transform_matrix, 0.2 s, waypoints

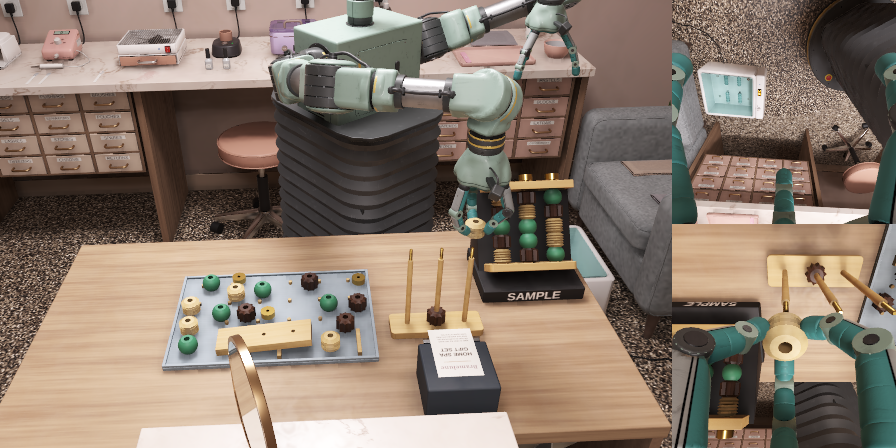R 615 -230 239, 0 0 -100, -91 -41 0, 28, tips 0 -21 146, 20 12 146, -18 11 145. L 351 287 339, 0 0 -100, 0 -100 0, 142, tips 0 82 147, 71 -41 147, -71 -41 147. Base. Camera 1208 -1007 859, -66 52 -54, 62 78 -2
right matrix: 0.405 -0.914 0.000 0.615 -0.914 -0.405 -0.002 -0.230 0.002 0.001 -1.000 0.239; gripper: 0.028; thumb: 0.000 -0.021 0.146; index: 0.020 0.012 0.146; middle: -0.018 0.011 0.145
left matrix: 1.000 0.000 -0.002 0.351 0.000 -1.000 -0.002 0.287 -0.002 0.002 -1.000 0.339; gripper: 0.142; thumb: 0.000 0.082 0.147; index: 0.071 -0.041 0.147; middle: -0.071 -0.041 0.147
base: 0.000 0.000 0.000

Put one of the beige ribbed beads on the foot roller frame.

right matrix: 0.397 -0.918 -0.001 0.617 -0.918 -0.397 -0.002 -0.232 0.002 0.002 -1.000 0.213; gripper: 0.013; thumb: 0.000 -0.004 0.138; index: -0.001 -0.001 0.134; middle: 0.003 -0.001 0.133
left matrix: 1.000 0.000 -0.001 0.351 0.000 -1.000 -0.001 0.287 -0.001 0.001 -1.000 0.339
